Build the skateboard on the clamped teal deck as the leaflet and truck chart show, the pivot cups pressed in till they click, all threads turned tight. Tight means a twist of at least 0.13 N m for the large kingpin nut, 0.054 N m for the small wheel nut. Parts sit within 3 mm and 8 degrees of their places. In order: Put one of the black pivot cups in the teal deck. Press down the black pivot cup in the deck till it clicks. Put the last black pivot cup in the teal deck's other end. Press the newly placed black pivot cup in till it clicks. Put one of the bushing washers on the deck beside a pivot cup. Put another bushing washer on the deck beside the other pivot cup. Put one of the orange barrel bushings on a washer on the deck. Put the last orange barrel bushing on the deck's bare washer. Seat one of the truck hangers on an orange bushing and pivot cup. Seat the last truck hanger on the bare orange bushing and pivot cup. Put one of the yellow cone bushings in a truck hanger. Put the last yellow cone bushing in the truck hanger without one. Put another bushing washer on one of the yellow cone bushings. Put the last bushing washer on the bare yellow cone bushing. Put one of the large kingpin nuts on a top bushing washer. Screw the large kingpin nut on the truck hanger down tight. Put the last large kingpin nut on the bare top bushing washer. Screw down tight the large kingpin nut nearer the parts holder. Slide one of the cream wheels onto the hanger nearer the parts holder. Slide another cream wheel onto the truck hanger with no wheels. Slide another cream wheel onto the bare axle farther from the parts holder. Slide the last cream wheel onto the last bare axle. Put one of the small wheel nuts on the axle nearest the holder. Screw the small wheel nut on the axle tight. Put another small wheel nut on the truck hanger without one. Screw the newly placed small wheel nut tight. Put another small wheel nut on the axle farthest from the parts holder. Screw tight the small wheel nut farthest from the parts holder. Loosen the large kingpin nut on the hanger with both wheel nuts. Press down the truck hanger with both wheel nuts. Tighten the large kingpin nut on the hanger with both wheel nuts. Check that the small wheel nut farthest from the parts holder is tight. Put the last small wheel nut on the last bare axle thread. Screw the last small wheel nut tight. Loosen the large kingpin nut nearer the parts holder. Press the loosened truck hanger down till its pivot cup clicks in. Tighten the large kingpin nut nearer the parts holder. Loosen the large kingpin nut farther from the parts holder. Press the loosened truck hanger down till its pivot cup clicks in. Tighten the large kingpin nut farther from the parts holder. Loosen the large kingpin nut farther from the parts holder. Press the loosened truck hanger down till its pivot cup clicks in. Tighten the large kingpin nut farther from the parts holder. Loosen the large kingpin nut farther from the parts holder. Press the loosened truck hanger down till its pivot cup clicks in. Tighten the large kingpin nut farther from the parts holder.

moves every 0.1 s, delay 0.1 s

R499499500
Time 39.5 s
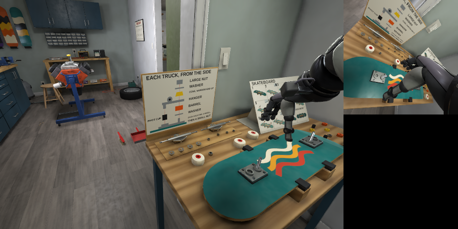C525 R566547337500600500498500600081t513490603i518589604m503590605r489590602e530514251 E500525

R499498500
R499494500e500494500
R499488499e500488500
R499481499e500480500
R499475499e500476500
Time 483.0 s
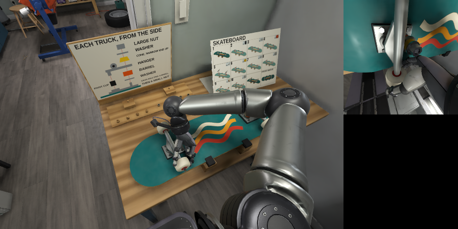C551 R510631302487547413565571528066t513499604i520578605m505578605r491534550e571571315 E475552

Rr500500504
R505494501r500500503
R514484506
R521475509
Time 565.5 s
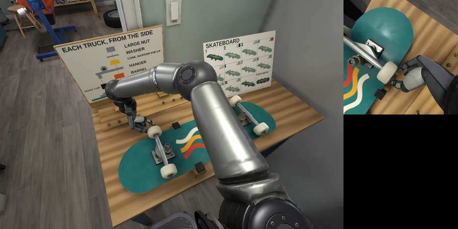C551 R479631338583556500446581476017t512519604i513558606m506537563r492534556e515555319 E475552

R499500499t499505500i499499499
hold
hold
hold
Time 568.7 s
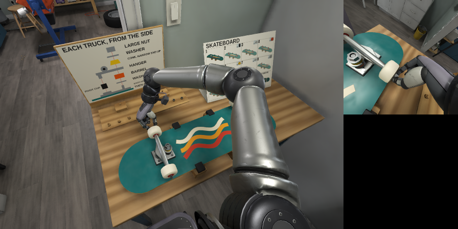C551 R481631338540590480413530461002t512528604i513548605m506537558r492534552e544562323 E475552

hold
Rm500500497r500500498
hold
R500499498501500498500
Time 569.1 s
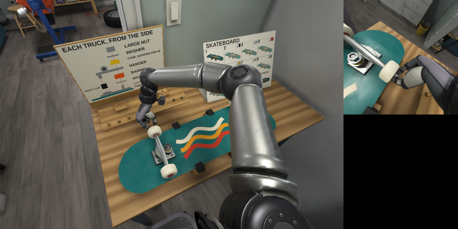C551 R481631338543588482414534462002t512528604i513548605m506537555r492534550e542560323 E475552

R499500498504500490500m500500498r500501498
R497501497508500481500
R496502496511500473500
R496502496513500472500
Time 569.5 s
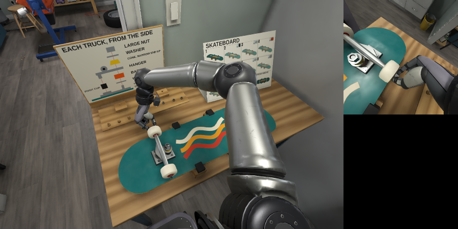C551 R481631338554583486419547464002t512528604i513548605m506537553r492535548e538559323 E475552

R498501497510500479500t503518493m500501499r499501499
R499500498
hold
hold
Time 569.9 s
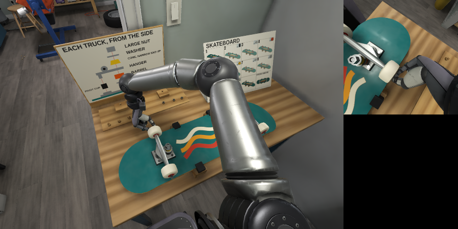C551 R481631338571570494432566470002t512528604i513548605m506538552r491536547e527555321 E475552

hold
hold
R499500498504499490500
R498502497508500480500
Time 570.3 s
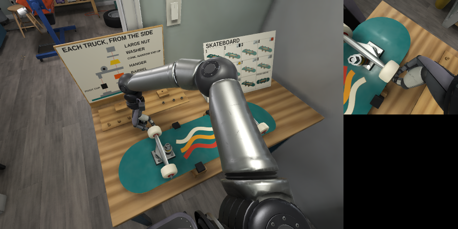C551 R481631338571570495432567470002t512528604i513548605m506538552r491536547e526555321 E475552

R497503497512500472500e454504490
R497503497513500471500
R498502497510500479500
hold
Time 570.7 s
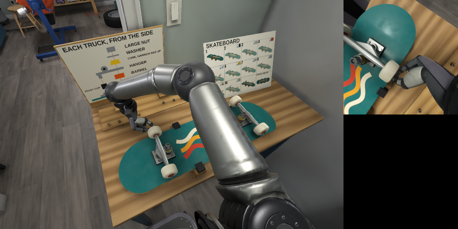C551 R481632338588547502455587479003t513528604i513548605m506538552r491536547e514556319 E475552

hold
hold
hold
hold
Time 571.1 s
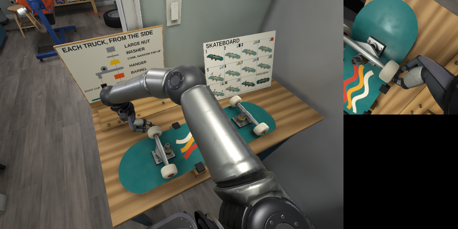C551 R481632338591541503460590482002t512528604i513548605m506538552r491536547e509557317 E475552

R500501498503500492500
R499502498507500483500
R499503498510500476500
R499503498511500475500
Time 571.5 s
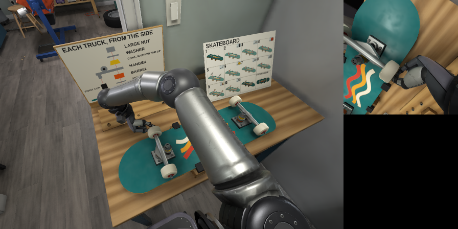C551 R481632338595531505470594486003t512528604i513548605m506538552r491536547e505558316 E475552

R500502498508499482500
R500501498505499490500
hold
hold
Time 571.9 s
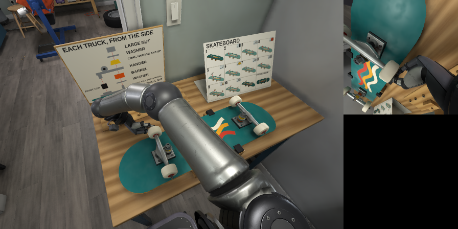C551 R481632338599512507488599495003t512528604i513548605m506538552r491536547e496564311 E475552

hold
hold
hold
hold
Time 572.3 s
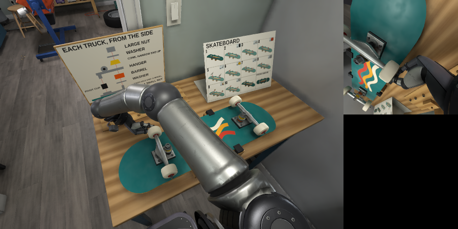C551 R481632338599512507489599495003t512528604i513548605m506538552r491536547e496564311 E475552

hold
R499498500498500504500t502512496i502488495
R499498500496500508500t500503499i500497499
R499497501495500512500t500499500i500501500
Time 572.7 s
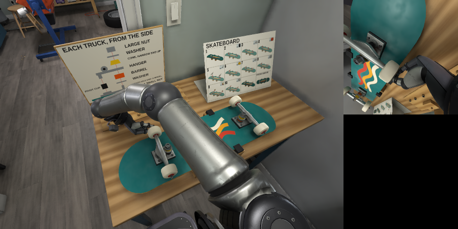C551 R481632338599513507487599494003t513528604i513548605m506538552r491536547e496564311 E475552

R500497500495500513500t500498500i500502500e519489510
R500497500495500513500t500497500i500503500
R501497500493500515500t500495500i500506500m500500501r500500501
R502495501488500528500t500493500i499508500m500499504r500499504
